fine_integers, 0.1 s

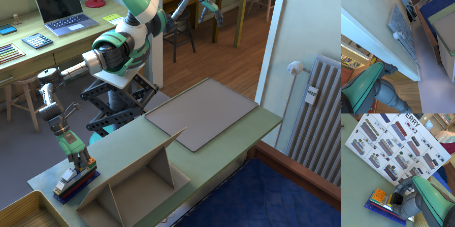R 216 -724 113, 0 -1 -100, 95 -32 1, 25, tips 14 26 124, 25 65 125, 6 67 124, -10 43 56, -22 42 51. L 362 436 210, 0 0 -100, -100 0 0, 96, tips 15 12 123, 21 -106 124, 4 -106 125, -13 -107 122, -28 -104 102. Base. Camera 876 -1442 1115, -29 71 -64, 92 38 1
21570,-72424,11318,25392,18305,-54,2500,1410,2583,12408,2518,6516,12506,577,6651,12415,-981,4300,5567,-2170,4160,5129,36201,43622,21003,22200,-22224,6,9600,1504,1202,12308,2110,-10568,12423,398,-10622,12529,-1253,-10690,12154,-2813,-10440,10220,0,0,0

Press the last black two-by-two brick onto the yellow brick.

21459,-72420,11285,25488,18375,-106,1033,1660,4384,11758,2317,5666,12206,576,5851,12115,-996,4283,5560,-2108,4077,5214,36227,43636,20962,22197,-22221,8,9600,1504,1202,12308,2110,-10568,12423,397,-10621,12529,-1254,-10690,12154,-2813,-10440,10220,14,-9,2
